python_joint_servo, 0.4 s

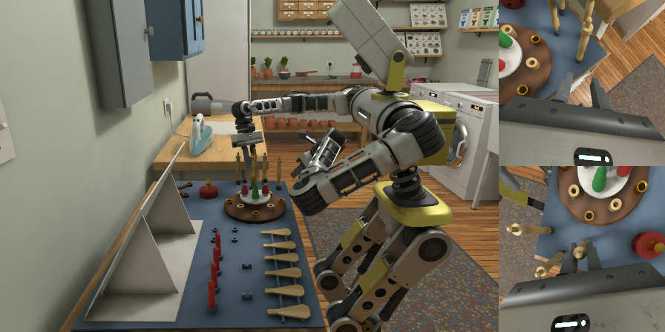R joints 75 51 -76 94 -79 89 -78, 441 -204 111, -17 30 -94, 87 50 0, 16. L joints 57 1 -91 124 -158 91 64, 274 -148 97, 45 -49 -74, -74 -67 0, 33. Torso joints 368. Base. Camera 461 1005 562, -1 -94 -35, -100 1 0
right.servo_j([1.314, 0.887, -1.326, 1.634, -1.386, 1.555, -1.367])
right.gripper.move(0.016)
left.servo_j([0.987, 0.018, -1.581, 2.164, -2.765, 1.580, 1.122])
left.gripper.move(0.033)
torso.move(0.368)
base.move(0.000, 0.000, 0.000)

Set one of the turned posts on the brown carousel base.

right.servo_j([1.418, 0.682, -1.321, 1.457, -1.357, 1.661, -1.417])
right.gripper.move(0.000)
base.move(0.000, 0.000, 0.001)
